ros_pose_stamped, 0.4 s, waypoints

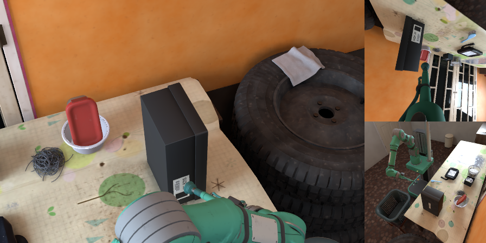R 461 329 284, -28 85 -44, -84 -44 -31, 40. Camera 129 -329 1356, 28 60 -75, 92 -39 3
pose: {position: {x: 0.4607, y: 0.3293, z: 0.2840}, orientation: {x: -0.765, y: 0.367, z: 0.369, w: 0.381}}
gripper: {position: 0.0400}

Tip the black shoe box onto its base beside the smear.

pose: {position: {x: 0.4989, y: 0.3766, z: 0.1866}, orientation: {x: -0.580, y: 0.462, z: 0.464, w: 0.485}}
